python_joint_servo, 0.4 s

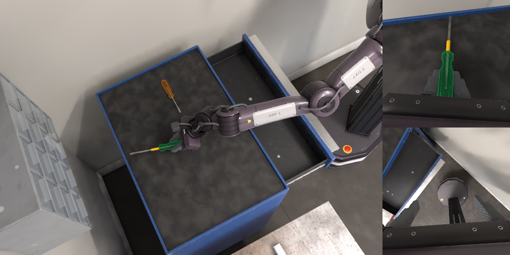R joints 152 -13 -121 66 -84 73 154, 439 74 1329, 0 0 -100, 0 -100 0, 110. L joints 46 49 -12 41 -41 -37 -125, 664 658 985, 56 30 -77, 47 -88 0, 27. Torso joints 801. Camera 356 1026 2159, 21 -35 -91, -94 -31 -10
right.servo_j([2.652, -0.231, -2.115, 1.149, -1.471, 1.265, 2.687])
right.gripper.move(0.110)
left.servo_j([0.811, 0.850, -0.202, 0.719, -0.719, -0.650, -2.184])
left.gripper.move(0.027)
torso.move(0.801)

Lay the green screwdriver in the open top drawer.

right.servo_j([2.651, -0.229, -2.112, 1.152, -1.472, 1.261, 2.690])
left.servo_j([0.764, 0.880, -0.138, 0.851, -0.812, -0.720, -2.101])
left.gripper.move(0.000)
